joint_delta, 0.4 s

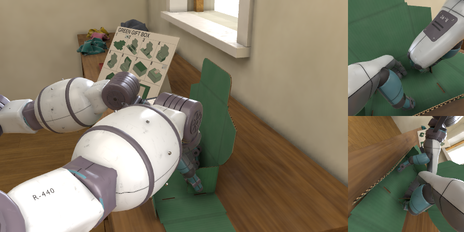R joints 54 41 -54 100 59 -54 -50, 689 -117 37, 38 -12 -92, 9 99 -9, 0, tips 19 47 152, 28 65 154, 6 65 153. L joints 33 12 -30 104 9 -70 36, 668 -16 25, 1 -24 -97, -100 5 -3, 79, tips 22 -9 153, 30 -110 155, 7 -108 153. Torso joints 514. Base. Camera 407 -845 535, 28 88 -38, 95 -30 -1

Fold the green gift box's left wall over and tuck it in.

R501497498491506498495501t505528488i500481491m500493497 L501498501488506500500504t500502500i500500500m499499501 T499 B500500500
